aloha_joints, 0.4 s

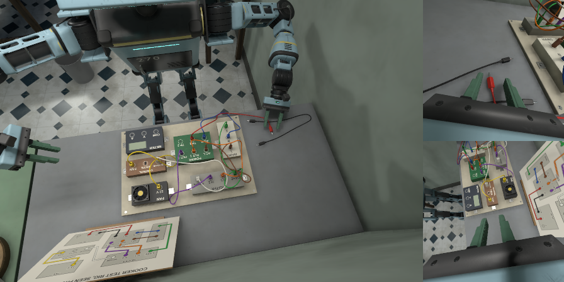R joints 136 62 -92 82 -51 91 -64, 529 -333 295, 0 57 -82, 100 -1 0, 25. L joints 151 117 -144 124 70 -29 172, 413 442 33, 73 -26 -63, -35 -94 -1, 46. Torso joints 395. Base. Camera 838 93 932, -40 7 -91, 16 99 0
[2.641, 2.049, -2.516, 2.171, 1.214, -0.502, 3.009, 0.42, 2.371, 1.075, -1.606, 1.429, -0.889, 1.582, -1.117, 0.23, 0.395, 0.000, 0.000, 0.000]

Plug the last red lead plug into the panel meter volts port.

[2.682, 2.058, -2.563, 2.159, 1.204, -0.502, 3.003, 0.42, 2.371, 1.075, -1.606, 1.429, -0.889, 1.582, -1.117, 0.23, 0.395, 0.000, 0.000, 0.000]
